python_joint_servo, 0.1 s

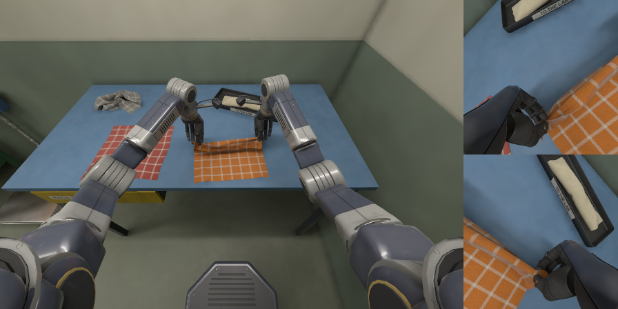R joints 3 60 -27 52 21 -96 14, 606 -115 931, -44 -4 -90, 89 7 -44, 0, tips 16 44 122, 20 58 125, 4 55 124, -12 52 122, -27 54 109. L joints 17 63 -54 61 43 -94 29, 585 132 930, -44 0 -90, -90 0 44, 0, tips 16 -43 122, 20 -57 125, 4 -57 125, -12 -53 122, -27 -55 109. Torso joints 609. Base. Head 0 52. Camera 110 0 1463, 61 0 -79, 0 -100 0
right.servo_j([0.045, 1.044, -0.469, 0.903, 0.369, -1.684, 0.248])
right.gripper.move(0.000)
right.move_thumb(0.016, 0.044, 0.122)
right.move_index(0.020, 0.058, 0.125)
right.move_middle(0.004, 0.055, 0.124)
right.move_ring(-0.012, 0.052, 0.122)
right.move_little(-0.027, 0.054, 0.109)
left.servo_j([0.298, 1.105, -0.945, 1.060, 0.749, -1.640, 0.504])
left.gripper.move(0.000)
left.move_thumb(0.016, -0.043, 0.122)
left.move_index(0.020, -0.057, 0.125)
left.move_middle(0.004, -0.057, 0.125)
left.move_ring(-0.012, -0.053, 0.122)
left.move_little(-0.027, -0.055, 0.109)
torso.move(0.609)
base.move(0.000, 0.000, 0.000)
head.move(0.000, 0.908)

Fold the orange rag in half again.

right.servo_j([0.018, 1.098, -0.458, 0.779, 0.400, -1.743, 0.219])
right.move_thumb(0.017, 0.052, 0.118)
right.move_index(0.020, 0.049, 0.122)
right.move_middle(0.004, 0.054, 0.123)
right.move_ring(-0.013, 0.052, 0.122)
left.servo_j([0.256, 1.131, -0.924, 0.961, 0.801, -1.720, 0.487])
left.move_thumb(0.016, -0.053, 0.118)
left.move_index(0.020, -0.050, 0.122)
left.move_middle(0.004, -0.054, 0.123)
